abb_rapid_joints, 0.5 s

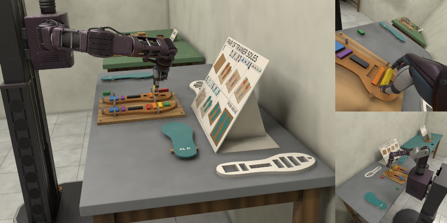R joints 91 55 -103 87 130 -68 -66, 460 -191 64, -17 0 -98, 1 100 0, 32, tips 13 8 105, 13 68 106, 5 38 53, -8 35 47, -18 34 43. Torso joints 605. Base. Camera 331 -1686 502, 11 93 -34, 99 -13 -5
MoveAbsJ [91.2,55.0,-103.4,87.4,130.0,-68.1,-65.9], vmax, fine, tool0;
g_MoveTo 31.9;
Set_thumb [12.5,8.2,104.7];
Set_index [12.7,67.6,105.5];
Set_middle [5.4,37.7,52.6];
Set_ring [-8.3,34.8,47.4];
Set_little [-18.2,34.3,42.9];
Set_torso [604.6];
Set_base [0.0,0.0,0.0];

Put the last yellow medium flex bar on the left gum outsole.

MoveAbsJ [91.0,52.0,-106.4,85.6,128.4,-66.5,-65.0], vmax, fine, tool0;
g_MoveTo 17.0;
Set_thumb [13.5,22.9,103.6];
Set_index [13.8,53.8,103.6];
Set_middle [5.4,37.2,53.3];
Set_ring [-8.4,34.9,47.1];
Set_little [-17.6,33.6,43.5];
